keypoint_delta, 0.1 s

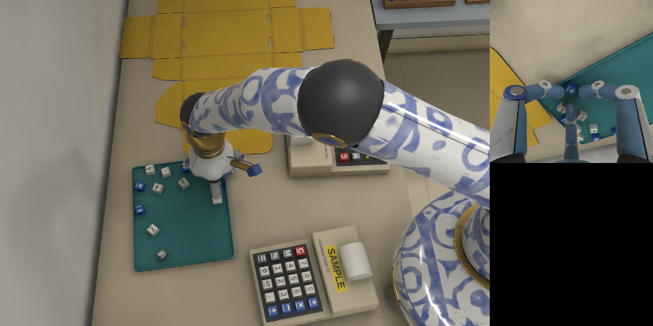R -99 944 467, 0 100 0, -80 1 -60, 25, tips 0 -21 132, 18 11 132, -18 10 132. Base. Camera 974, -4 88 48, 100 4 0

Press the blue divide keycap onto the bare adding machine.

R500499501499501500499501500t500500500i500500500m500500500 B500500500
